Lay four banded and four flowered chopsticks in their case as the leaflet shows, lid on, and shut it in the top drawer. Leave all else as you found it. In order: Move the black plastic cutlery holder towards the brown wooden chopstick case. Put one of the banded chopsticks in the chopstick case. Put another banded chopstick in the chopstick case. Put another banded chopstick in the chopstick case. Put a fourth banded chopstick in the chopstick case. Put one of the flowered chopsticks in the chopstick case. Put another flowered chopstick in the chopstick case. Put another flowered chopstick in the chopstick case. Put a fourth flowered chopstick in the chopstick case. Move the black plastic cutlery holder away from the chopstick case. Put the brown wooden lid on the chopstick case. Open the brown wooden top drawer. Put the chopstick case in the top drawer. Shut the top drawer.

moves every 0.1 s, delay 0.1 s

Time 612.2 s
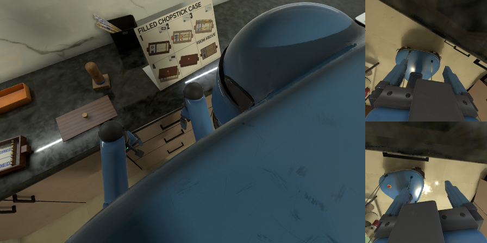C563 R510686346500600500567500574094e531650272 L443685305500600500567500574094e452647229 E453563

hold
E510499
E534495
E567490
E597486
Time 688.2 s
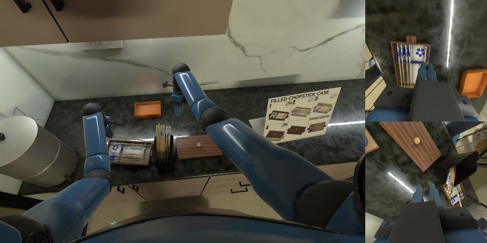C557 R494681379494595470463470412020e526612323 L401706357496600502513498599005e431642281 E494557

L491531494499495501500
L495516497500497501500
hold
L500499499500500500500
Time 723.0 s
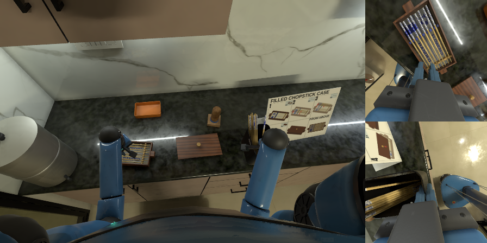C557 R590679319526596509507507400007e550652244 L428697332494599514573495568017e445652246 E494557

L485474480504531505500
L486475481504529504500
L488480484503524504500
L492486489502516503500
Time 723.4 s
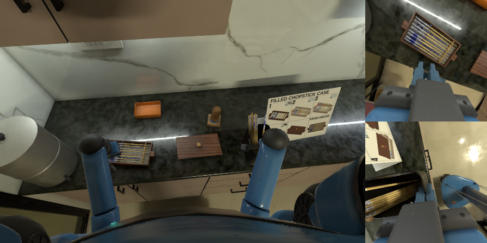C557 R590679319526596509507507400007e550652244 L421685323496597524596497526017e447652237 E494557

L496493494501508501500
hold
hold
hold
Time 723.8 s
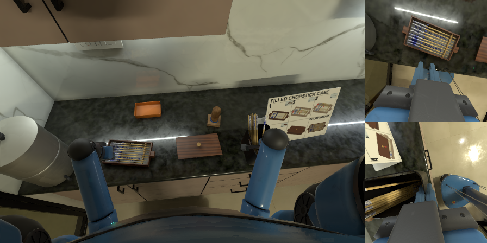C557 R590679319526596509507507400007e550652244 L419681320498596526599499511017e448652235 E494557

hold
hold
B499499502
B496496506
B493494511
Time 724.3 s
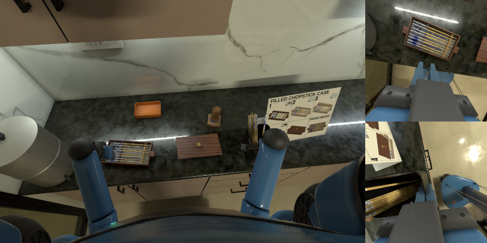C557 R590679319526596509507507400007e550652244 L419682320498596526599499511017e448652235 E494557

B491491515
B488489519
B485486523
B483484527
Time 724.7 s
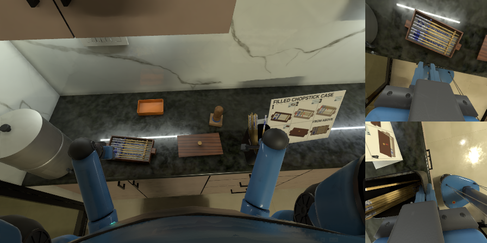C557 R590679319526596508507507400007e550652243 L419682320498597526599499511017e448652235 E494557

B481482531
B479480535
B477477539
B475475542
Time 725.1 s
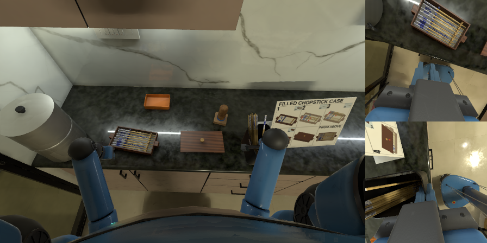C557 R590679319526596509507507400007e550652243 L419682320498597526599499511017e448652235 E494557

B472473545
B471471549
B469469552
B468468554
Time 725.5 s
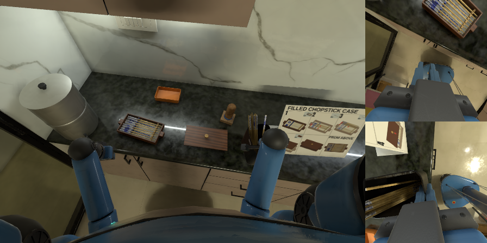C557 R590679319526596509507507400007e550652244 L419682320498596526599499511017e448652235 E494557

B467467556
B466465558
B464464559
B463463561
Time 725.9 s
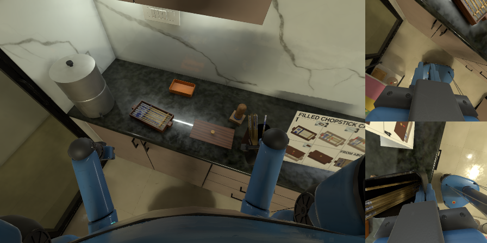C557 R590679319526596509507507400007e550652244 L419682320498596526599499511017e449652235 E494557

B463462563
B463462564
B462462564
B462461564
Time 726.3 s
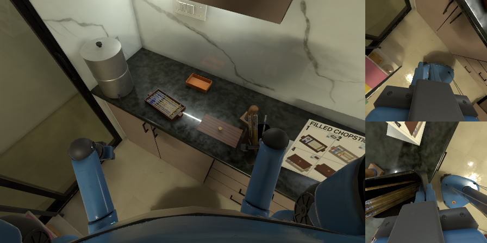C557 R590679319526596509507507400007e550652244 L419681321498596526599499511017e448652236 E494557

B462461565
B462461565
B462461564
B463462563
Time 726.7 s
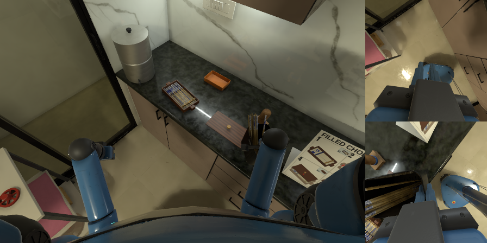C557 R590679319526596509507507400007e550652244 L419682320498596526599499511017e448652235 E494557

B464463562
L500500501 B464464560
B465465558
B467466557
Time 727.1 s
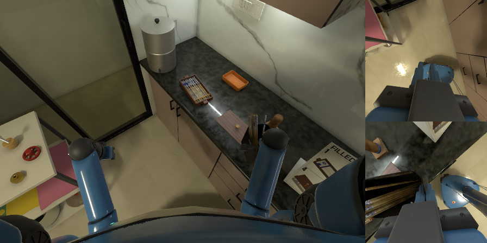C557 R590679319526596509507507400007e550652244 L419681320498596526599499511017e448652236 E494557

B468468555
B469470551
B470471549
B472472546
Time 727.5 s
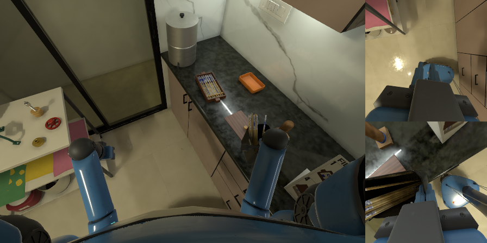C557 R590679319526596509507507400007e550652244 L419681320498596526599499511017e448652235 E494557

B474475543
B476477540
B479479536
B481481532
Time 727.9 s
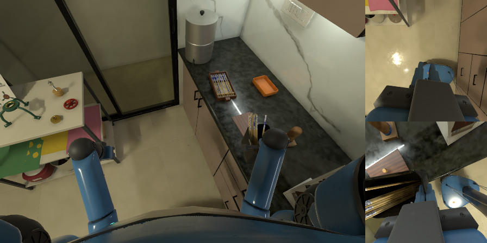C557 R590679319526596509507507400007e550652244 L419681321498596526599499511017e448652236 E494557

B483483529
B485486525
B487489520
B490491515
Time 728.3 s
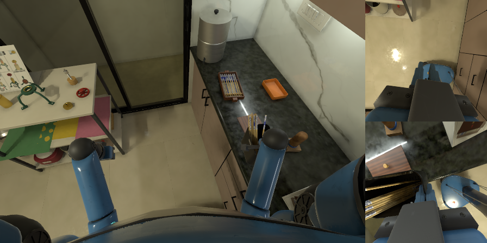C557 R590679319526596509507507400007e550652244 L419681320498596526599499511017e448652235 E494557

B493493512
B496496508
hold
hold
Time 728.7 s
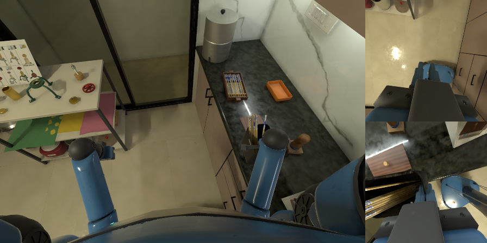C557 R590679319526596509507507401007e550652244 L419681321498596526599499511017e448652236 E494557

hold
hold
hold
hold
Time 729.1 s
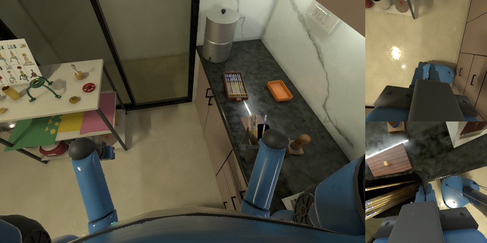C557 R590679319526596508507507400007e550652243 L419682320498597526599499511017e448652235 E494557

R512496500501499500500
R525492502501498500500
R538489503500497500500
R548487503500496499500
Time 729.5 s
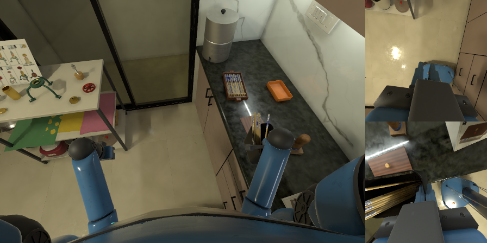C557 R596677319525596509509507401007e550652247 L419681320498596526599499511017e448652235 E494557

R551486503501497499500
R552485502501497499500
R552485501
R552485501500499500500
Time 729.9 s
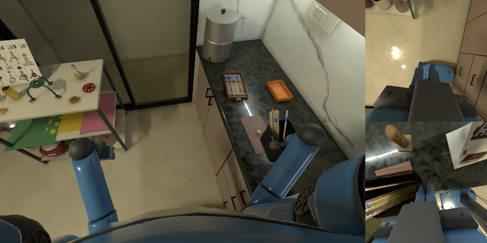C557 R618672320525596511514507401007e558652259 L419681320498596526599499511017e448652235 E494557

R552485501
R552486500501501499500
R552487499501502499500
R552486498501502499500
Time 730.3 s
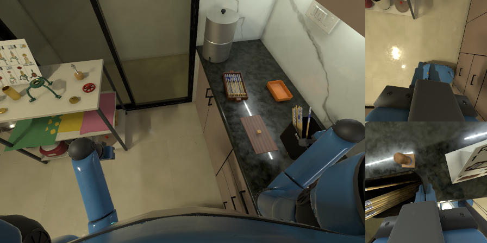C557 R641666321524596510515507401007e574648270 L419681320498596526599499511017e448652235 E494557

R553486497501503499500
R553488495501504500500
R552489493501503500500
R551489492501502499500
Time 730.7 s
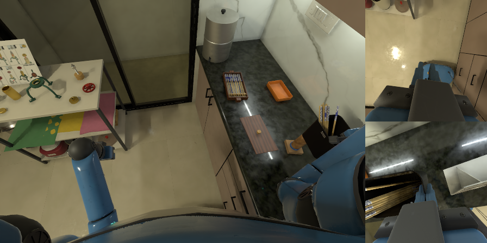C557 R665661320525596509510507401007e591641276 L419681320498596526599499511017e448652235 E494557

R551490489
R551492486
R550495482
R548498478
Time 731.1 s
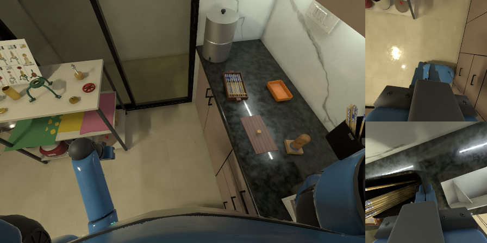C557 R688657315525596509509507401007e607630278 L419681320498596526599499511017e448652235 E494557

R545502472
R541505468
R535508464501499500500
R530511462
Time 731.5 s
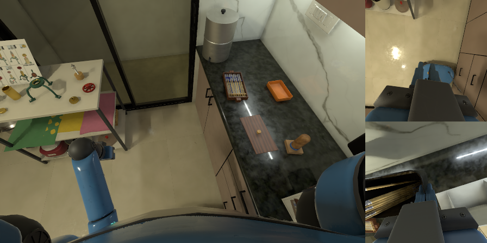C557 R709659303525596509509507401007e620619274 L419681320498596526599499511017e448652235 E494557

R522511467
R515508475
R507504487
hold
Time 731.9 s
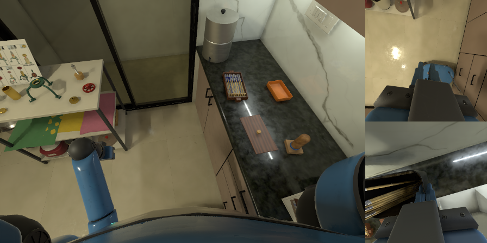C557 R720663288525596510510507401007e627612267 L419681320498596526599499511017e448652235 E494557

hold
R499499501500500500500
hold
hold
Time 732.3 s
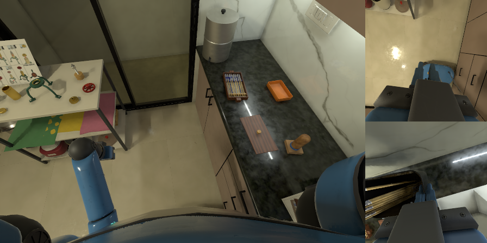C557 R721664287525596509510507401007e627612267 L419682320498596526599499511017e448652235 E494557

R499502500e500504500 L500503499e500504500
R499509500e500510500 L500510500e500510500
R499515500e500517500 L499516500e500517500
R500520500e500520500 L499521500e500520500
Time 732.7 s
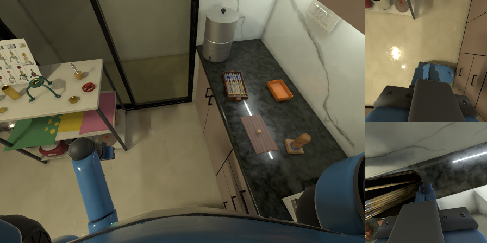C557 R720664288525596509510507401007e627612267 L419682321498596526599499511017e448652235 E494557

R500525500e500521500 L500526500e501521498
R500523500e500521500 L500525500e501520498
R499519500e500521500 L500521500e500520500
R499518500e500520500 L499519500e500520500
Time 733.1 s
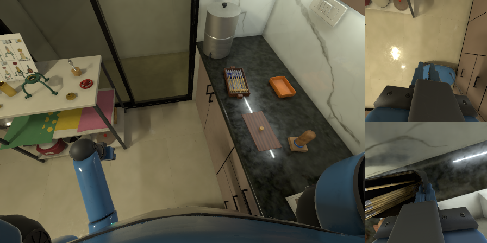C557 R721666287525596509510507401007e627612267 L419683320498597526599499511017e448652235 E494557

R499518500e500520500 L499519499e500520500
R500517500e500520500 L499519500e500520500
R500518500e500520500 L500520500e500520500
R500519500e500520500 L500520500e500520500
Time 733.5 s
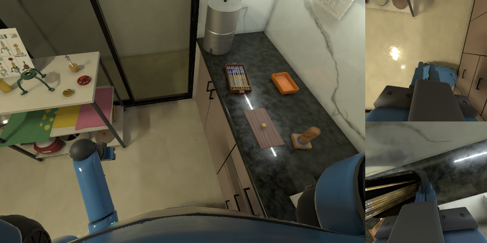C557 R721665287525596509510507401007e627612267 L419683320498596526599499511017e448652235 E494557

R499519500e500521500 L500519500e500520500
R499518500e500521500 L499519500e500520500
R499516500e500520500 L499518499e500520501
R500512500e500519500 L499514500e499520502
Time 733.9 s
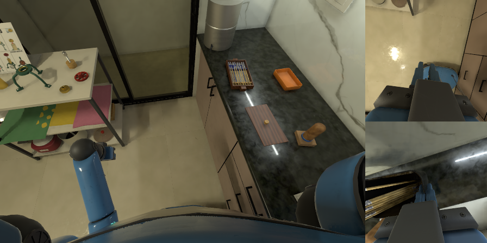C557 R720666287525596509510507401007e627612267 L419683320498596526599499511017e448652235 E494557

R500506500e500513500 L500507500e499513502
hold
hold
hold
